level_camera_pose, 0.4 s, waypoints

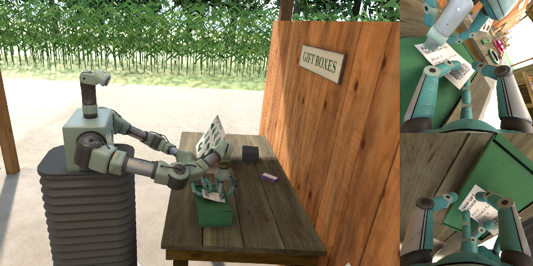R 159 795 1242, 8 100 1, -99 8 -11, 40, tips 0 -28 147, 24 14 147, -25 14 147. L 67 785 1243, 44 31 -84, -9 -92 -39, 25, tips 0 20 147, 18 -10 146, -18 -11 147. Base. Camera 904, 2 36 93, 100 -5 0
R540699560508600501401508489040t500500500i500500500m500500500 L517696561544531416491408461025t500500500i500500500m500500500 B500500500

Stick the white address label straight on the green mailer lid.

R539705560508600501401508489040i501501500 Lm500500501
